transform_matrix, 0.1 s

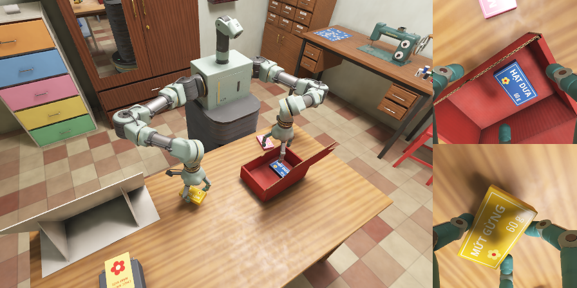R 448 -404 67, 1 0 -100, -48 88 0, 63, tips 0 -50 147, 28 19 146, -29 19 146. L 483 9 113, 1 0 -100, 5 100 0, 112, tips 0 64 147, 55 -32 147, -55 -32 147. Base. Camera 941 -612 876, -59 37 -71, 53 85 1
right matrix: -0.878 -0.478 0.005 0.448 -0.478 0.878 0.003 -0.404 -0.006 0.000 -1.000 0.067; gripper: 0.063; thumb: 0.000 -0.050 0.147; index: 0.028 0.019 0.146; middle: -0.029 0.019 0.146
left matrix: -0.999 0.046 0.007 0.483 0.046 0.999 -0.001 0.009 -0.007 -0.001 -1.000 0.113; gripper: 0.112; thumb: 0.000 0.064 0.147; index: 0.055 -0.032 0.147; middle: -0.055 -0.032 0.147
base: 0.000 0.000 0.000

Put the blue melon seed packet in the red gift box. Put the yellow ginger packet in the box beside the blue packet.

right matrix: -0.926 -0.378 0.005 0.462 -0.378 0.926 0.003 -0.354 -0.005 0.001 -1.000 0.110; gripper: 0.048; thumb: 0.000 -0.037 0.146; index: 0.030 0.012 0.146; middle: -0.028 0.011 0.145
left matrix: -0.984 0.180 0.003 0.392 0.180 0.984 0.001 0.042 -0.002 0.002 -1.000 0.110
